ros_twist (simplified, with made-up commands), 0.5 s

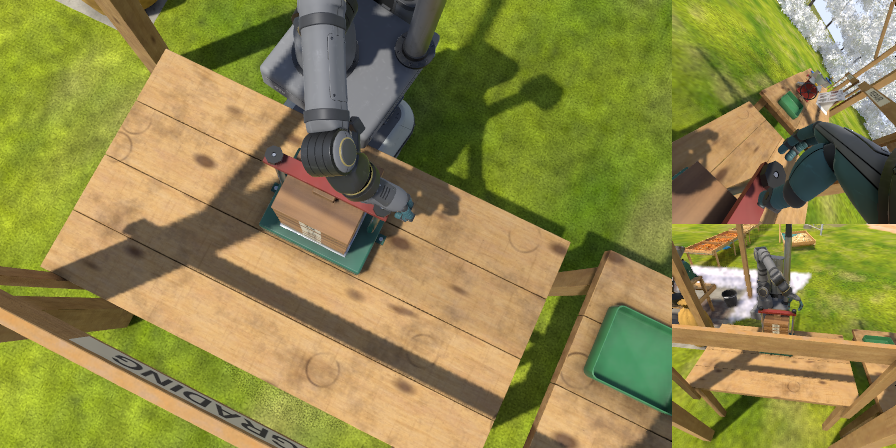R 303 306 365, 1 0 -100, -17 99 0, 49, tips 10 6 105, 18 67 105, 3 67 105. Base. Camera 501 324 1276, -13 -7 -99, -58 82 1

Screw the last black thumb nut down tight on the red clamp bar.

twist: {linear: {x: 0.000, y: 0.001, z: -0.007}, angular: {x: 0.00, y: 0.00, z: 0.00}}
gripper: {position: 0.043}
thumb: {thumb_x: 0.001, thumb_y: 0.008, thumb_z: -0.001}
index: {index_x: 0.000, index_y: 0.000, index_z: 0.000}
middle: {middle_x: 0.000, middle_y: 0.000, middle_z: 0.000}
cmd_vel: {linear: {x: 0.000, y: 0.000}, angular: {z: 0.000}}
